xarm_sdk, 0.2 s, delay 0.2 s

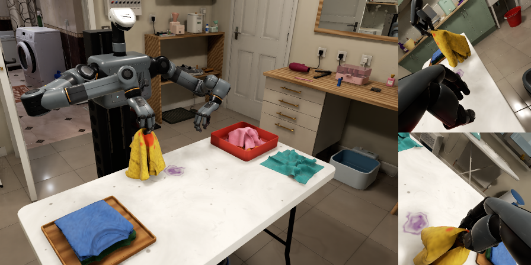R 509 -167 219, -7 0 -100, 100 0 -7, 0, tips 17 44 121, 24 58 125, 6 56 124, -14 43 56. L 472 186 114, 0 -9 -100, -8 99 -9, 29, tips 17 -24 124, 26 -70 125, 6 -70 125, -13 -40 67. Base. Camera 1432 -777 735, -64 63 -43, 69 72 4
right.set_servo_cartesian([509.0, -166.8, 219.3, -176.0, -0.3, 90.1])
right.set_gripper_position(0)
right.move_thumb(17.0, 43.6, 121.3)
right.move_index(24.5, 57.8, 124.8)
right.move_middle(5.6, 55.8, 123.6)
right.move_ring(-13.6, 43.3, 56.2)
left.set_servo_cartesian([471.6, 186.3, 113.5, -175.0, -0.2, -175.3])
left.set_gripper_position(261)
left.move_thumb(16.6, -23.9, 123.6)
left.move_index(25.6, -69.8, 124.7)
left.move_middle(5.6, -70.0, 124.7)
left.move_ring(-13.1, -40.3, 66.7)
base.move(0.0, 0.0, 0.0)

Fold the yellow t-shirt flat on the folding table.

right.set_servo_cartesian([533.8, -166.4, 193.0, -172.6, -0.1, 90.1])
right.set_gripper_position(2)
right.move_thumb(19.6, 61.9, 113.0)
right.move_index(23.6, 44.7, 119.7)
right.move_middle(5.6, 45.6, 118.5)
right.move_ring(-13.4, 42.8, 56.5)
left.set_servo_cartesian([471.4, 186.4, 113.6, -175.0, -0.2, -175.3])
left.set_gripper_position(263)
left.move_thumb(16.7, -24.4, 123.6)
left.move_index(25.4, -69.9, 124.6)
left.move_ring(-13.3, -40.2, 66.4)
base.move(-0.1, 0.0, 0.0)
